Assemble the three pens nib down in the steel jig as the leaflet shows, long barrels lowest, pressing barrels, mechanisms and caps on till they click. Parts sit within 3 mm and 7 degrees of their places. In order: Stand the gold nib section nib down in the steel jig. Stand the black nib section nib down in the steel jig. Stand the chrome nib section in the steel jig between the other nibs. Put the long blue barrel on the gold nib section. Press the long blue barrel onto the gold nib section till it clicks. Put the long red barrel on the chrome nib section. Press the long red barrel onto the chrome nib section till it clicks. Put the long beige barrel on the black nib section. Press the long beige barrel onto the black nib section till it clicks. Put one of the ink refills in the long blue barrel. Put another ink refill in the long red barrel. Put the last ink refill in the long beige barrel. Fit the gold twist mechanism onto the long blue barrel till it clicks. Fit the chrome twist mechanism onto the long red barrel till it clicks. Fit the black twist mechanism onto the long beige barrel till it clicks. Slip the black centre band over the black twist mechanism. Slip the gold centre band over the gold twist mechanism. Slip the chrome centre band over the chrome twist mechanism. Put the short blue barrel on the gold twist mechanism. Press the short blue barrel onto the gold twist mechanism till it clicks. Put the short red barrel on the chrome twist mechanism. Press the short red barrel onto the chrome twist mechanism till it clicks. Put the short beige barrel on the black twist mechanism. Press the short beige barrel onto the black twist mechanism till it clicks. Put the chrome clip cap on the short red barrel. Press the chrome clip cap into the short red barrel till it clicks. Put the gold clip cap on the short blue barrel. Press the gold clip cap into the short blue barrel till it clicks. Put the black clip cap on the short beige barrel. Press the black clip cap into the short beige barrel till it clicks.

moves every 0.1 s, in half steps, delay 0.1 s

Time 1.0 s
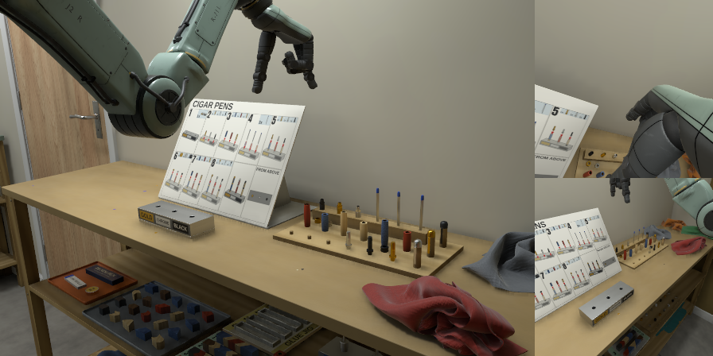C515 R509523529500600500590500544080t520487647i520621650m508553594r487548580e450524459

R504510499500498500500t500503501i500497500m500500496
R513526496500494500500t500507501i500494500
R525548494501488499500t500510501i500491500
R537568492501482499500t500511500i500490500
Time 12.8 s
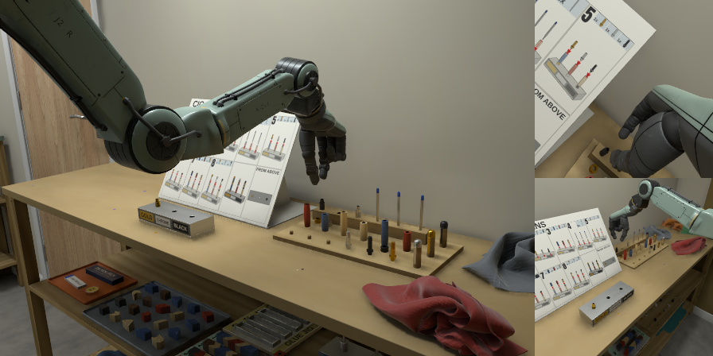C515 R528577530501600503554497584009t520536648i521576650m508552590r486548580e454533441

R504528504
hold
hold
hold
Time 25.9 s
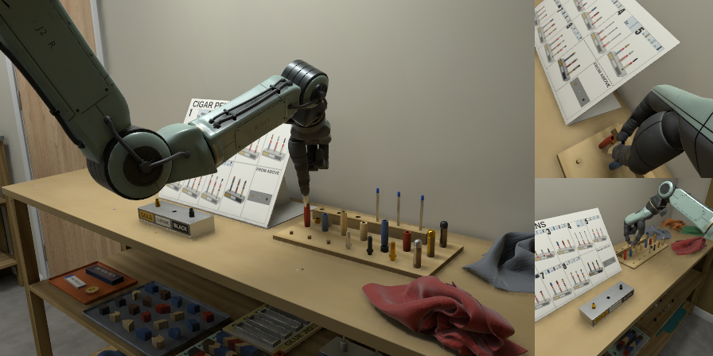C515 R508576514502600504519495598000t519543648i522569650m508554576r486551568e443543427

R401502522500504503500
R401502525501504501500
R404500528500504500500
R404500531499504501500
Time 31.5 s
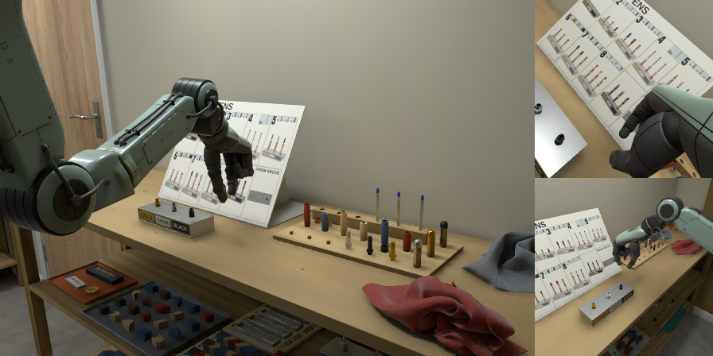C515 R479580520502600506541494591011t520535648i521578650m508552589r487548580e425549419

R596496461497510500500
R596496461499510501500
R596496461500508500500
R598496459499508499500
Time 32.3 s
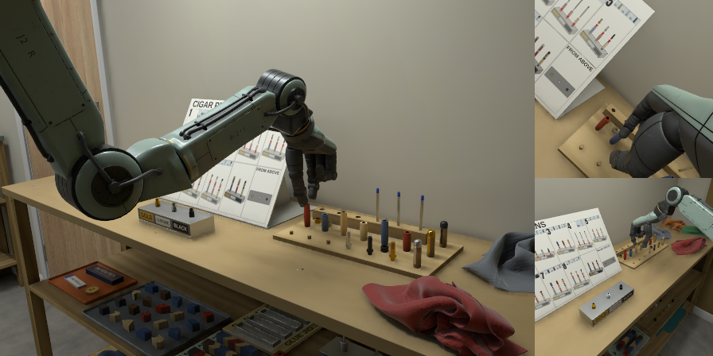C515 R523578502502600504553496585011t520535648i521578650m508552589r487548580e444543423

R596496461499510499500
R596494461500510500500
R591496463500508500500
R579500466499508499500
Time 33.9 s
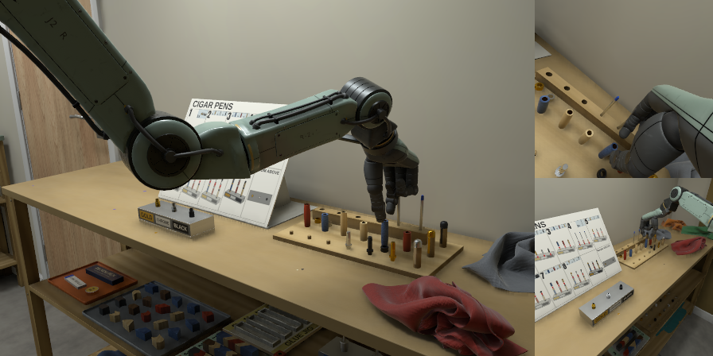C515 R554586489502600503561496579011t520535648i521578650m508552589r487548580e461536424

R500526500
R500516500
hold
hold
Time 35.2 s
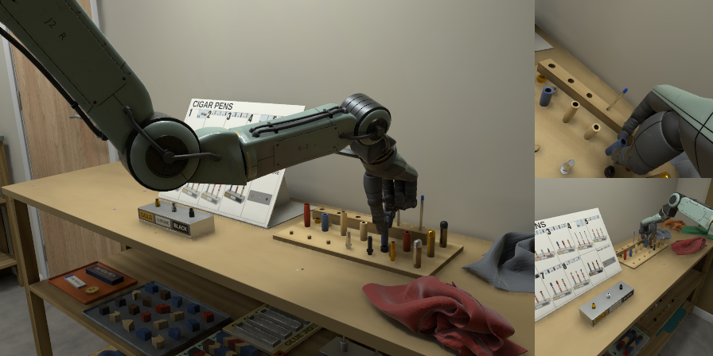C515 R554590489502600503561496579001t519541649i521571650m508552589r487548580e461536424

Rt501512496i502488496m500500496r500500496
Rt502514495i502487495
R500492500t502514495i502486495m500500496r500500496
R500476500t502514496m500500496r500500497
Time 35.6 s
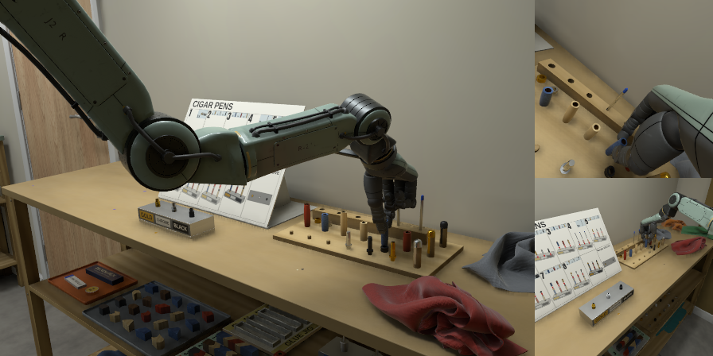C515 R554589489502600503561496579000t519543648i522570650m508552584r487548575e461536424

R494462500m500500496r500500497
R486456503m500500496r500501497
R466458508
R442466515m500500496r500501497
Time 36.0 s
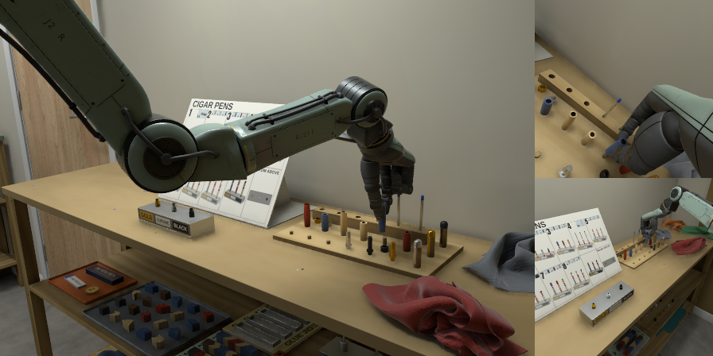C515 R549579491503600503561496579000t519543648i522570650m508553580r486549571e458537424

R421478520
R409488522500500500500m500501497r500501497
R402494527
R400496529
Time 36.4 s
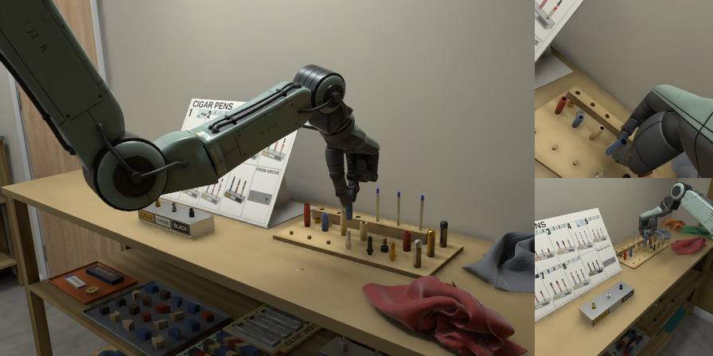C515 R531577495504600504561495579000t519543648i522570650m508554577r486550568e445543422

R401496528m500501499r500501499
R402496529
R402496532
R401494534
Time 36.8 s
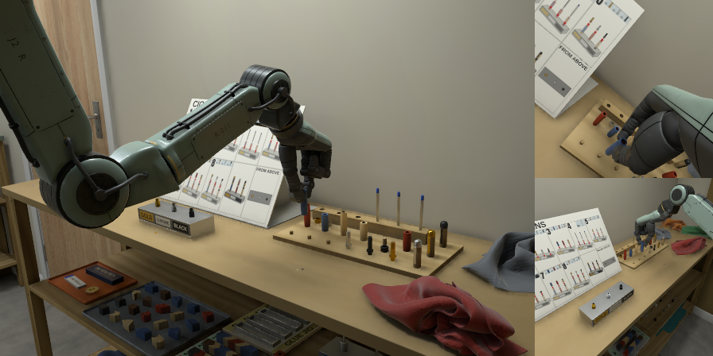C515 R507575503504600503561495579000t519543648i522570650m508555576r486551568e432548419

R402494535
R404496537
R404496539
R407494542
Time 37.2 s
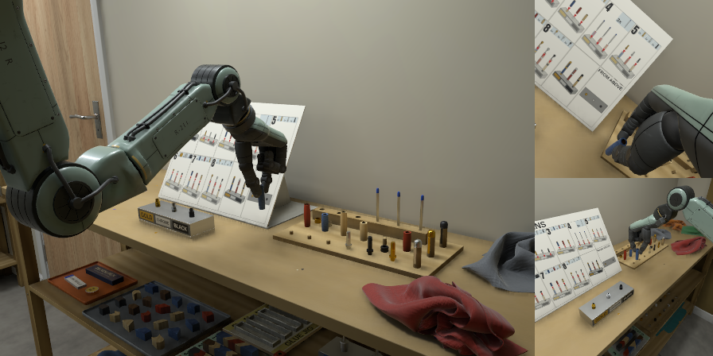C515 R488574510503600503561495579000t519543648i522570650m508555576r486551568e424549417

R408494544
R408496546
R411494549
R412492554
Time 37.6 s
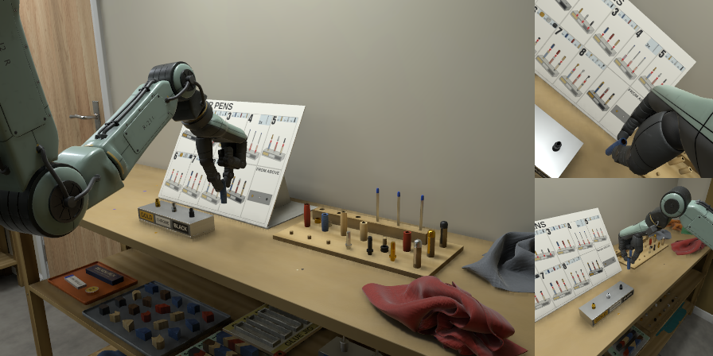C515 R467573520504600503561495579000t519543648i522570650m508555576r486551568e420549419

R414494555
R415494556
R415494559
R415494559
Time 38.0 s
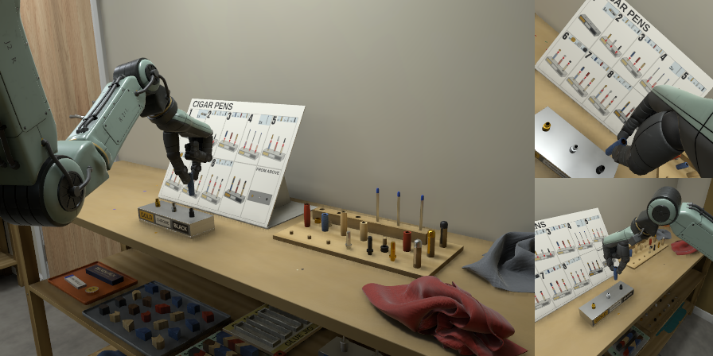C515 R448572533503600503561496579000t519543648i522570650m508555576r486551568e417548426

R418496556
R425496552
R439502541
R462510527
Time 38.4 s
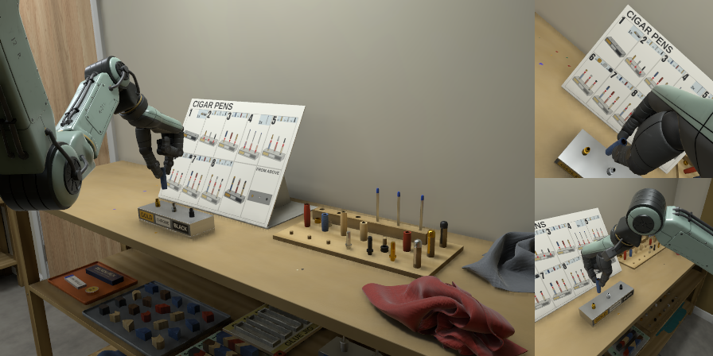C515 R432571544503600503561496579000t519543648i522570650m508555576r486551568e413545435

R482512513
hold
Rt503514496i502487496
hold
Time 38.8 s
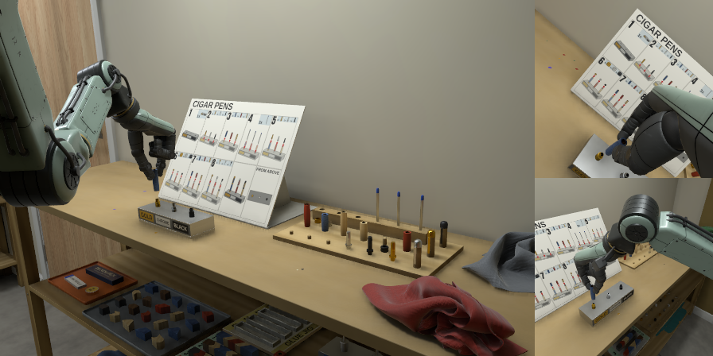C515 R429573546503600503561496579000t519543648i521570650m508555576r486551568e412545436

hold
R499510501503500500500
R497520503t503512496i502487496
R499522501501500501500
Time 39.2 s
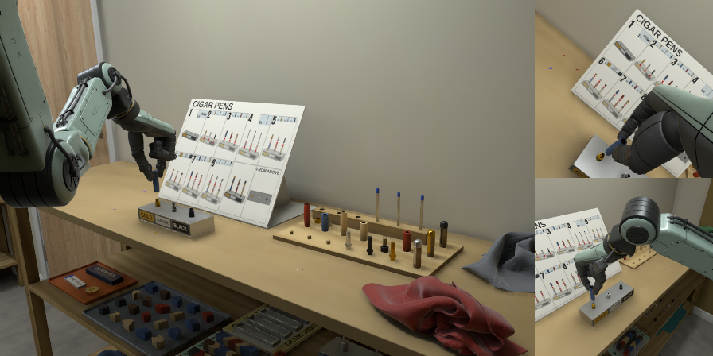C515 R429576547503600504561495579000t520543648i521570650m508554576r486551568e412545435

R500516500t502511497i502488496
R500512500t502510497i502489496
R500510500
R500510500i501490497
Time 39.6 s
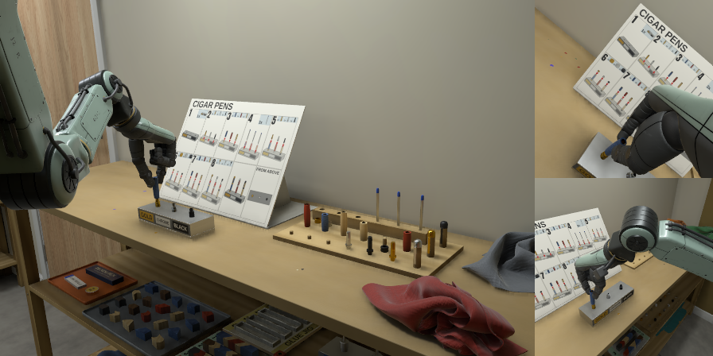C515 R429578547502600505561495579001t520543648i522570650m508554576r486551568e412546434

R501510499
R501508499t502512496i502489496
Rt501511497
hold
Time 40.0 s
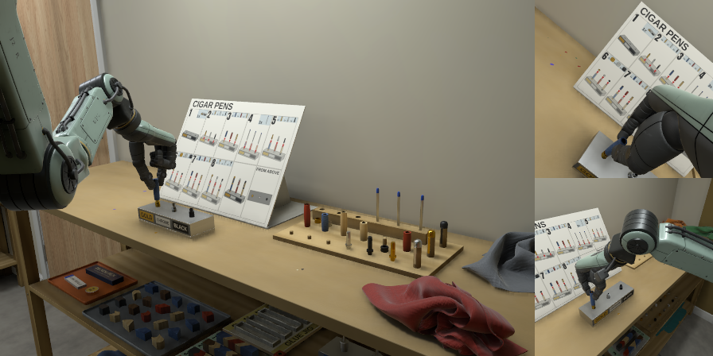C515 R429579547502600505561495579000t520543648i522570650m508554576r486551568e412546434

Rt501512496i502487496
Rt501510497i501490497
Rt501503499i501497499
Rt500499500i500500499
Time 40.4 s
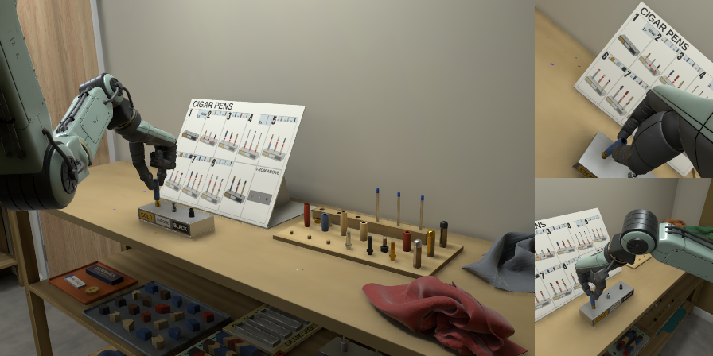C515 R429579547502600505561495579001t520543648i522571650m508554576r486551568e412546434

Ri500501500
R500504500t501499500
Ri500501500
Rt501497500i500502500
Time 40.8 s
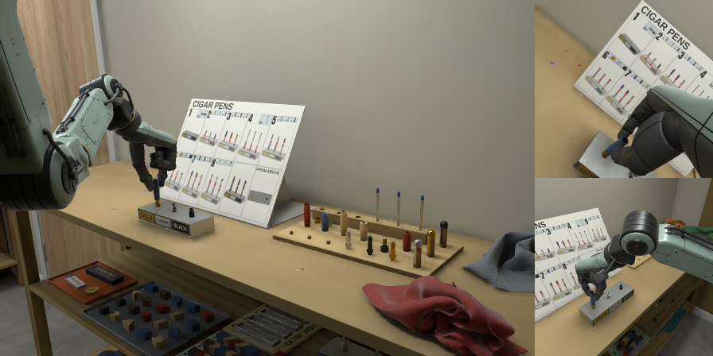C515 R429580547502600505561495579003t520541648i521572650m508554576r486551568e412546434

Rt500496500i500504500
Rm500500501r500500501
Rt499497500i499502500m500501504r500498506
R500498500m500498508r500499506
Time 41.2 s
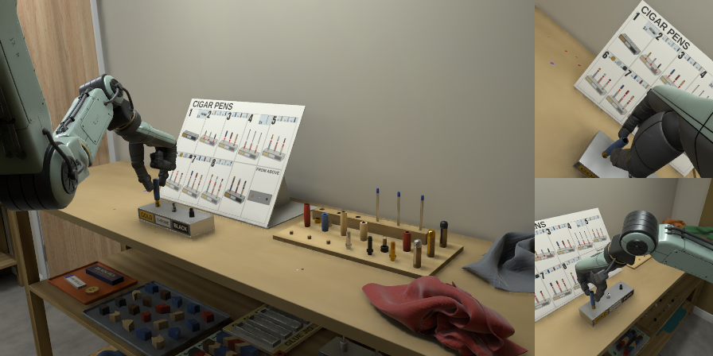C515 R429580547502600505561495579009t520537648i521576650m508555577r486551569e412546434

R500490500m500498510r500499506
R500478500m500499505r500499506
R500470500m499501504r500499505
R500468500m499500503r500499504
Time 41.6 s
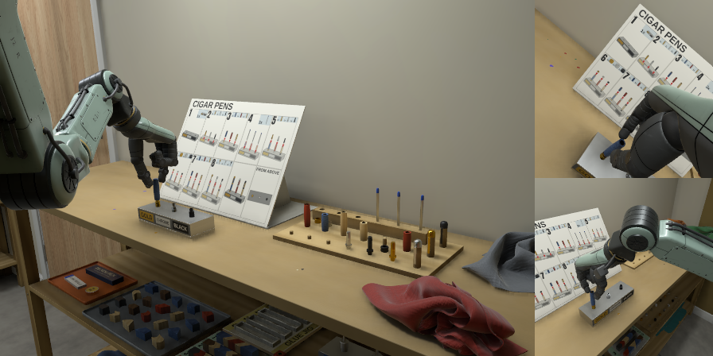C515 R429575547502600505561495579009t520536648i521576650m508553586r487549578e412545435

R500472500m500500503
R500480500m500500502
R500490500m500500502
R500496500
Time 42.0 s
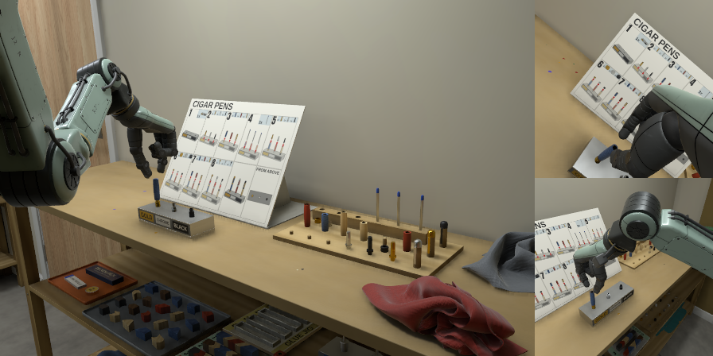C515 R429571547502600505561495579009t520536648i521576650m508553589r487548579e412545436

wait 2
Ri500499500
Rt500504500i501496500
hold
Ri501496500
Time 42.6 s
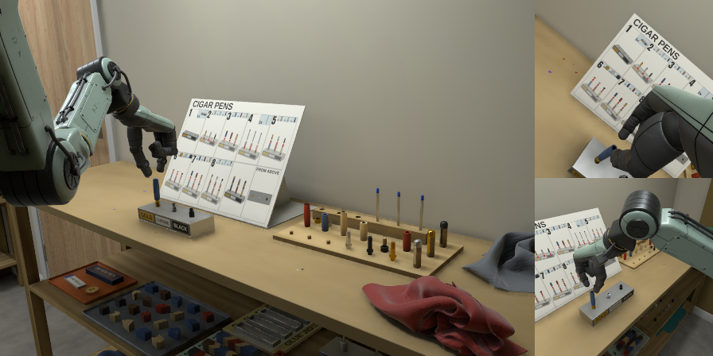C515 R429571547502600505561495579005t520539648i522573650m508553590r487548580e412545437

Rt500503500i500496500
Rt500503500i500496500
Rt500503500i500496500
Rt499503500i500496500
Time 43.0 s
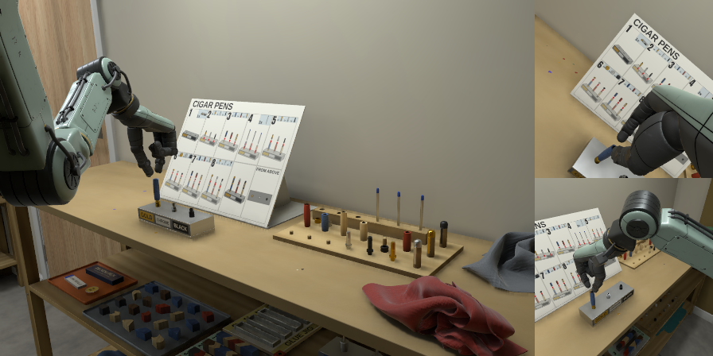C515 R429571547502600505561495579000t520542648i522569650m508553590r487548580e412545437

Rt499503500i500496500
Rt500503500i501495500
Rt500503500
Rt500503500
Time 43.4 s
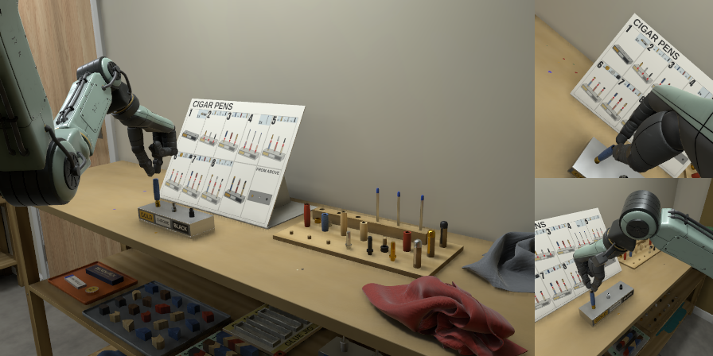C515 R429571547502600505561495579000t519546648i522564650m508553590r487548580e412545437

R501502499t500504500i500498500
R503508500499500499500t500504500
R503514500t500502499i500496499m500500499
R501516501t501504498i501494498m500500497r500500498
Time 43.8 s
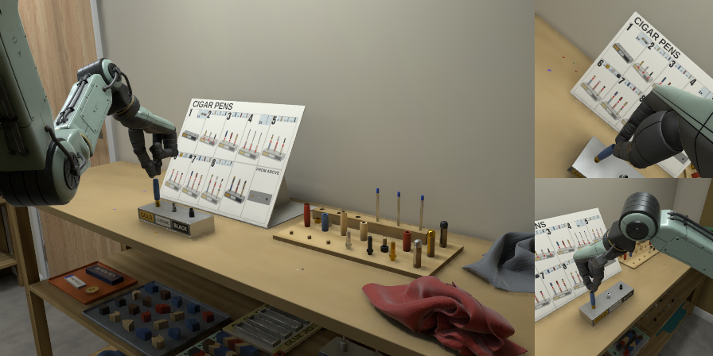C515 R429573547503600504561495579000t519548649i522564651m508553590r487548580e412545436

R500514500t501504499m500499496r500500496
R499508499m500500496
R497506497t501506498i501494498m500500497r500501497
R497512497t501510497i502490497m500500496r500501497
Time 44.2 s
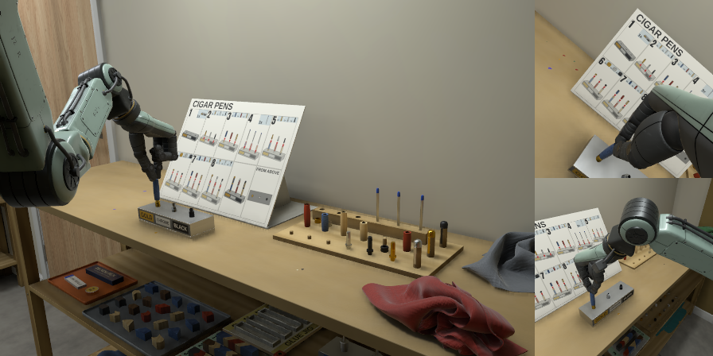C515 R429574547503600504561495579000t519548649i522562650m508553585r487549575e412545436

R499518499t501512496i502488496m500500496r500500497
R500522497m500500496r500501497
R500524497m500500496r500501497
R499524496497500500500i502487495m500500496r500501497
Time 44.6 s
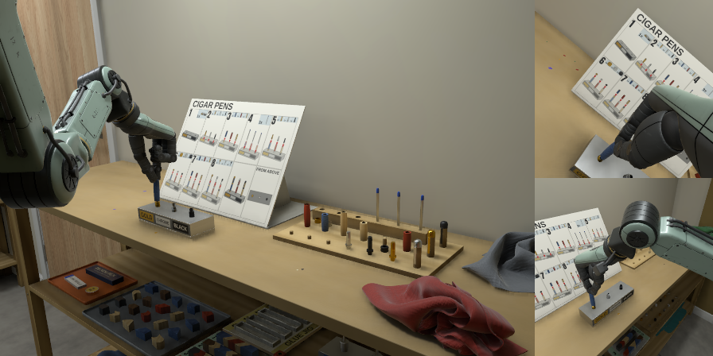C515 R429576547503600505561494579000t519549648i523562650m508553580r486550571e412545435

Rr500501497
Rm500501498r500501497
R500518497
R500514497m500501499r500501499
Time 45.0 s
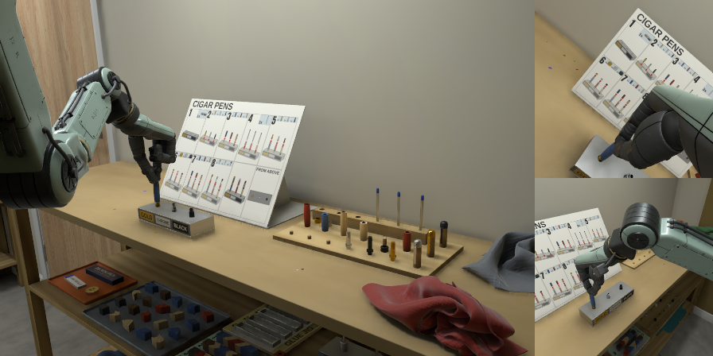C515 R429575547504600505561494579000t519548648i523562650m508553577r486551568e412545435

R500510497i502488496
R500502497
R501496499
R500488500
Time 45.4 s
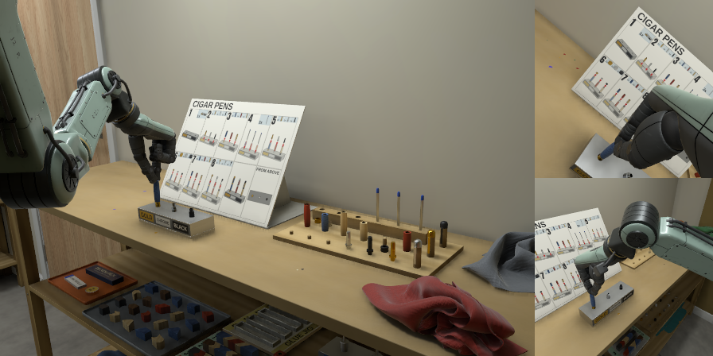C515 R429575547503600504561495579000t519548648i523561650m508554576r486552568e412545435

R501480499t501510497i501491497
R504478496m500500501r500499501
R507480493
R507488496t502510497
